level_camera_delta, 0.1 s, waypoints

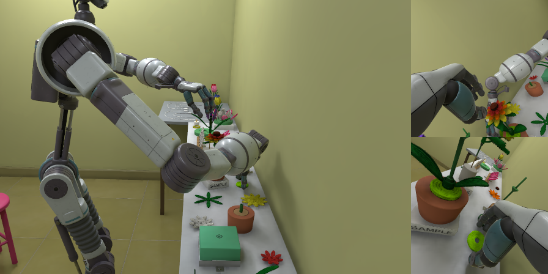R 195 664 1415, 0 100 1, -1 -1 100, 70, tips 22 13 153, 33 103 155, 9 103 154. L 9 368 1472, 46 84 -29, -71 54 45, 27, tips 22 -34 153, 34 -81 155, 9 -81 155. Camera 692, 1 31 95, 100 -4 0

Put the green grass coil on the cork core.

R501507501501500500499t500500500i501500500m500500500 L501500500501500501499t500500500i500499500m500500500
